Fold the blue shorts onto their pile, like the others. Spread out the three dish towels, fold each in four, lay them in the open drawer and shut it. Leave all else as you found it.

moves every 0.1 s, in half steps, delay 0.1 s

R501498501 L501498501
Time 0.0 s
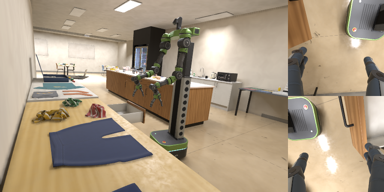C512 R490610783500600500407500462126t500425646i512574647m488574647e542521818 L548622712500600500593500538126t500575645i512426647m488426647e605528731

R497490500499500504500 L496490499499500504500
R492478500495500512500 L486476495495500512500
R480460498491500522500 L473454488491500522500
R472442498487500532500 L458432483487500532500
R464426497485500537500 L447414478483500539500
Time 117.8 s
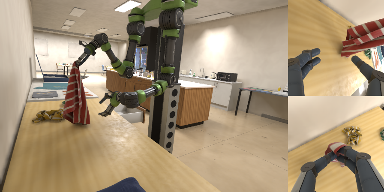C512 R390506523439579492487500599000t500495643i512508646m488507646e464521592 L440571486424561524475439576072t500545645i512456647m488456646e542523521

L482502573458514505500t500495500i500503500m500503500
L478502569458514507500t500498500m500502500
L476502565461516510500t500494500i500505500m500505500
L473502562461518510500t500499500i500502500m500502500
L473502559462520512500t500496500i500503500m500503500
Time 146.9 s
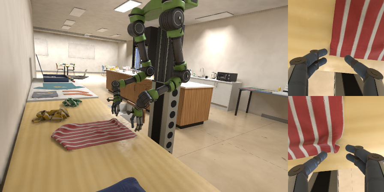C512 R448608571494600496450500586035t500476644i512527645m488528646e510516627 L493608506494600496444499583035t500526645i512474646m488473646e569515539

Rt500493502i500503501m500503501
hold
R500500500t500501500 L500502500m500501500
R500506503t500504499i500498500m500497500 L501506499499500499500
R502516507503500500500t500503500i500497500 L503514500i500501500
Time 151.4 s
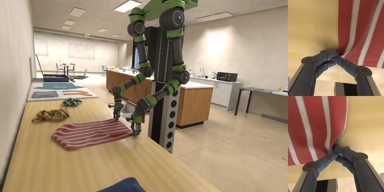C512 R450620573494600499450497586000t500497644i512504646m488503645e507518626 L493621507497600495444502583000t500503640i512494644m488494644e566518533

R499506501t500501501i500498500m500499501
R499504501t500511494i500490495m500491496 L499498501
R499498501t500520487i500482490m500484491 L499492501
R499488501t500526483i500477487m500479488 L499486501
R500478500t500524484 L500480500
R500470500t500522485 L500476500
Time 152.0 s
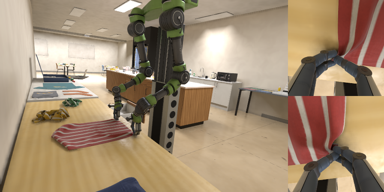C512 R450620573494600500450497586000t500500643i512501646m488501646e507518626 L493620508497600495444503583000t500503640i512494644m488494644e567518533

R503468500t500521486 L503476500
R501472501 L500478500m500515493
R500480500 L500484500
hold
hold
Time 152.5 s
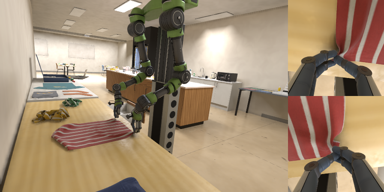C512 R450614573494600500450497586000t500501643i512500646m488500646e509517628 L493615508497600495444503583000t500503640i512494644m488494644e568517534

R500498500t500494503i500504501m500504501
Rt500493502i500505501m500505501 Lm500515492
Rt500494502m500504501
Rt500498500i500500499m500500499
hold
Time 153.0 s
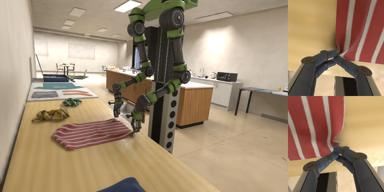C512 R450614573494600500450497586000t500498643i512503646m488503646e509516628 L493615508497600495444503583000t500503640i512494644m488494644e569517534

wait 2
R496506499i500501500
R490512499
R482520499t500497500
R479526500m500501500
R482530499t500497501
R489528500
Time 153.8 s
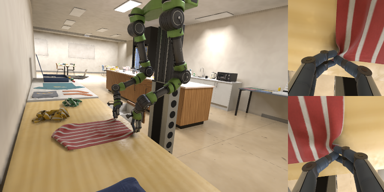C512 R448616573494600500450497586000t500498642i512503646m488503646e508518626 L493615508497600495444503583000t500503640i512494644m488494644e569517534

R496520507t500504499i500495499m500496499
R506514517t500514493i500487494m500487494
R511506524t500522486i500480489m500480489
R515504530t500521486i500480488m500480489
R517500532t500520487i500481489
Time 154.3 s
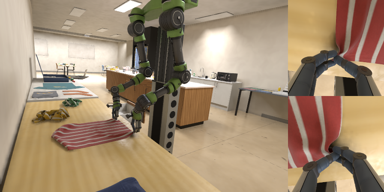C512 R448620575494600499450497586000t500501641i512500645m488500645e508518623 L493615508497600495444503583000t500503640i512494644m488494644e569517534

R517500532m500482490
R518500530i500482490
R520498529t500520488
R516492521t500513493i500488494m500488494
R509482511t500501500i500500499m500500499
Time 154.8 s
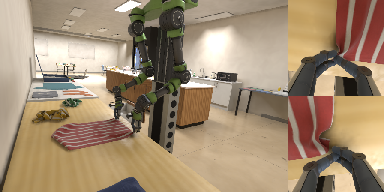C512 R451620581494600499450498586000t500501642i512500645m488500645e513516622 L493615508497600495444503583000t500503640i512494644m488494644e569517534

R504474501t500485503i500514501m500513501
R500468494t500490503i500508501m500508501
R497470489t500482503i500514501m500514501
R495476485t500492502i500506501m500506501
R495482485t500488501i500512501m500512501
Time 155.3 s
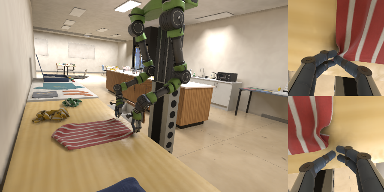C512 R452615581494600500450497586009t500486645i512512646m488513646e515515623 L493615508497600495444503583000t500503640i512494644m488494644e569517534

R495484485t500496500i500505500m500504500
R492486485t500490500i500511500m500511500
R492486485t500497500i500503500m500503500
R494488486t500492500i500508500m500508500
R495490490
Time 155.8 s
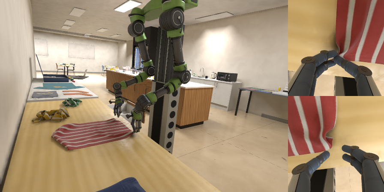C512 R451612578494600500450497586030t500476646i512523647m488523647e514515625 L493615508497600495444503583000t500503640i512494644m488494644e569517534

hold
hold
hold
hold
R493502493i500501500m500501500
R484504488t500498500i500502500m500502500
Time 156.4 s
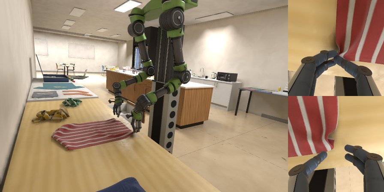C512 R450611577494600500450497586040t500471646i512528647m488528647e513515626 L493615508497600495444503583000t500503640i512494644m488494644e569517534

R471508481
R462512476t500498500i500502500m500503500
R455514472m500502500
R453514471t500499500
R466516477
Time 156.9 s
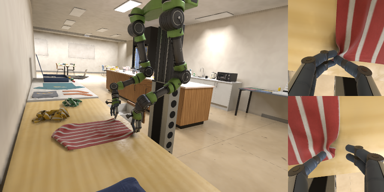C512 R443614572494600500450497586045t500469646i512530647m488531647e506519623 L493615508497600495444503583000t500503640i512494644m488494644e569517534

R481520488
R494522495
R499522499
R500522500
R500522500
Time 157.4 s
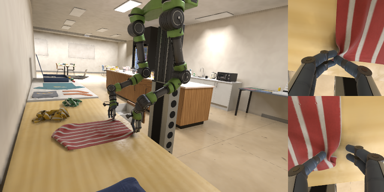C512 R440618571494600500450497586045t500468646i512530647m488531647e502520621 L493615508497600495444503583000t500503640i512494644m488494644e569517534

R500520500
R500516500
hold
hold
hold
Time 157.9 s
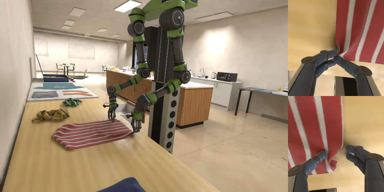C512 R440620571494600499450498586045t500469645i512530647m488531647e501520620 L493615508497600495444503583000t500503640i512494644m488494644e569517534

hold
Rt500498501
R501506501t500502500i500498500m500498500
Rt500505499i500495499m500495499
R501506499t500512497i500490498m500490498
Rt500520494i500484496m500484496
R501504499t500524491i500481494m500481494
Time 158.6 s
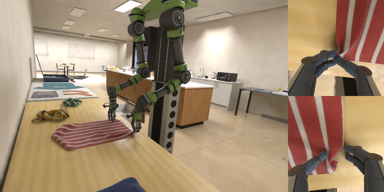C512 R440620571494600499450498586036t500473644i512526646m488527646e501520620 L493615507497600495444503583000t500503640i512494644m488494644e569517534

R501502499t500514496i500488497m500487497
R503500497t500502501i500496500m500496500
Rt500494505i500502503m500502503
R503498497t500494505i500503503m500504503
R503500497t500492504i500506503m500505503
